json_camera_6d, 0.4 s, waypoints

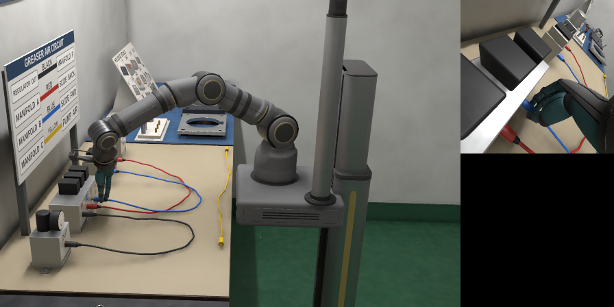R -363 126 1586, -10 99 11, 1 -11 99, 7, tips 13 29 104, 19 50 105, 5 48 105. Base. Camera 1558, 3 -93 -35
{"arm": {"position": [-0.363, 0.126, 1.586], "rotation": [-0.995, -0.097, -0.001, 0.009, -0.105, 0.994], "gripper": 0.007, "thumb": [0.013, 0.029, 0.104], "index": [0.019, 0.050, 0.105], "middle": [0.005, 0.048, 0.105]}, "base": [0.000, 0.000, 0.000]}

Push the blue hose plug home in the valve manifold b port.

{"arm": {"position": [-0.367, 0.126, 1.585], "rotation": [-0.995, -0.097, -0.002, 0.009, -0.105, 0.994], "gripper": 0.000, "thumb": [0.017, 0.056, 0.091], "index": [0.017, 0.035, 0.099], "middle": [0.005, 0.035, 0.098]}, "base": [0.000, 0.000, 0.000]}
